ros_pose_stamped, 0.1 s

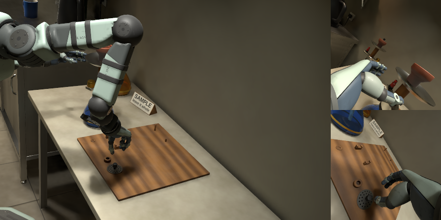R 212 -469 94, 0 0 -100, 94 -33 0, 32, tips 13 17 105, 20 61 105, 5 62 105, -8 34 56. L 450 -139 270, 16 -99 -1, -99 -16 0, 76, tips 12 5 104, 18 -83 105, 3 -84 105, -10 -83 102. Base. Camera -751 -937 834, 84 28 -46, 39 -91 15
right_pose: {position: {x: 0.2119, y: -0.4688, z: 0.0941}, orientation: {x: -0.815, y: -0.579, z: -0.001, w: 0.000}}
right_gripper: {position: 0.0318}
right_thumb: {thumb_x: 0.0128, thumb_y: 0.0171, thumb_z: 0.1045}
right_index: {index_x: 0.0198, index_y: 0.0615, index_z: 0.1053}
right_middle: {middle_x: 0.0055, middle_y: 0.0616, middle_z: 0.1050}
right_ring: {ring_x: -0.0084, ring_y: 0.0338, ring_z: 0.0558}
left_pose: {position: {x: 0.4505, y: -0.1391, z: 0.2697}, orientation: {x: 0.541, y: -0.460, z: 0.535, w: 0.457}}
left_gripper: {position: 0.0759}
left_thumb: {thumb_x: 0.0123, thumb_y: 0.0048, thumb_z: 0.1042}
left_index: {index_x: 0.0178, index_y: -0.0834, index_z: 0.1055}
left_middle: {middle_x: 0.0030, middle_y: -0.0839, middle_z: 0.1055}
left_ring: {ring_x: -0.0100, ring_y: -0.0835, ring_z: 0.1023}
base: {forward: 0.0000, left: 0.0000, turn_left: 0.000}

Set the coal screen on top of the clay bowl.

right_pose: {position: {x: 0.2050, y: -0.4685, z: 0.0722}, orientation: {x: -0.818, y: -0.576, z: 0.003, w: 0.001}}
right_gripper: {position: 0.0321}
right_thumb: {thumb_x: 0.0131, thumb_y: 0.0168, thumb_z: 0.1044}
right_index: {index_x: 0.0198, index_y: 0.0612, index_z: 0.1053}
right_middle: {middle_x: 0.0055, middle_y: 0.0617, middle_z: 0.1050}
right_ring: {ring_x: -0.0084, ring_y: 0.0338, ring_z: 0.0561}
left_pose: {position: {x: 0.4507, y: -0.1389, z: 0.2696}, orientation: {x: 0.541, y: -0.460, z: 0.535, w: 0.457}}
left_thumb: {thumb_x: 0.0121, thumb_y: 0.0049, thumb_z: 0.1042}
left_index: {index_x: 0.0178, index_y: -0.0840, index_z: 0.1056}
left_middle: {middle_x: 0.0029, middle_y: -0.0837, middle_z: 0.1055}
left_ring: {ring_x: -0.0099, ring_y: -0.0831, ring_z: 0.1022}
base: {forward: 0.0000, left: 0.0002, turn_left: 0.000}
